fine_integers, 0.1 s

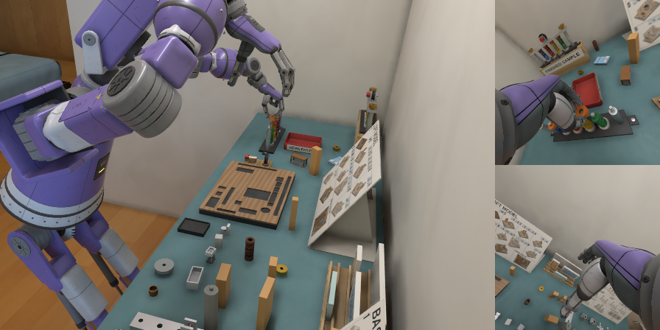R 462 -26 1304, 0 0 -100, 100 0 0, 96, tips 15 -12 123, 21 106 124, 4 106 125, -13 107 122. L 352 755 938, 0 0 -100, -95 -31 0, 17, tips 15 -32 124, 23 -66 125, 7 -61 124, -10 -43 56. Base. Camera 639 -825 1552, -21 86 -47, 96 26 6
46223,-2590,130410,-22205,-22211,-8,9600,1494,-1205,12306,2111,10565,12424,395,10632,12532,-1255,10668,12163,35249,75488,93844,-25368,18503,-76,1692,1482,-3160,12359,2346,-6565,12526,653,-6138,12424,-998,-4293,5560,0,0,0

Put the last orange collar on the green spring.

46188,-2589,130403,-22205,-22210,-9,9600,1492,-1200,12307,2112,10562,12425,393,10631,12533,-1256,10665,12164,35363,74590,92944,-25287,18614,-76,136,1781,-5259,11561,2137,-5020,12011,650,-5537,12225,-995,-4237,5612,-1,-14,0
